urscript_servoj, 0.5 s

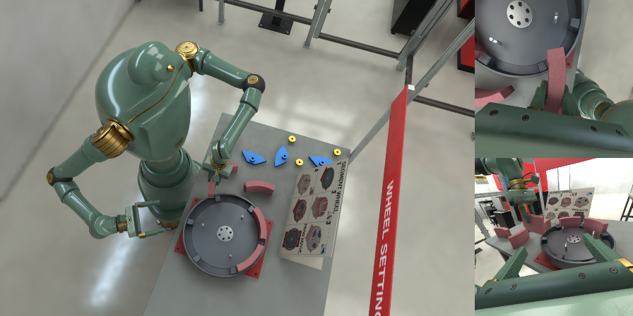R joints -41 32 43 126 -73 67 -102, 308 -340 1047, 68 72 -14, 73 -67 13, 110. L joints 102 6 -102 96 -104 75 -12, 400 -90 1023, -1 -25 -97, -98 -17 6, 27. Torso joints 371. Base. Camera 687 -527 2307, -18 41 -90, 85 52 6
servoj([-0.7133, 0.5570, 0.7464, 2.2056, -1.2673, 1.1702, -1.7886]) # right
rq_move(0) # right
servoj([1.7810, 0.1012, -1.7813, 1.6724, -1.8231, 1.3040, -0.2105]) # left
rq_move(193) # left
set_torso([0.371])
set_base([0.000, 0.000, 0.0000])

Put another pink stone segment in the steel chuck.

servoj([-0.7141, 0.5559, 0.7462, 2.2077, -1.2677, 1.1696, -1.7886]) # right
servoj([1.6736, -0.1377, -1.7522, 1.3595, -1.7326, 1.2321, -0.7140]) # left
rq_move(255) # left
set_base([0.000, 0.000, -0.0001])
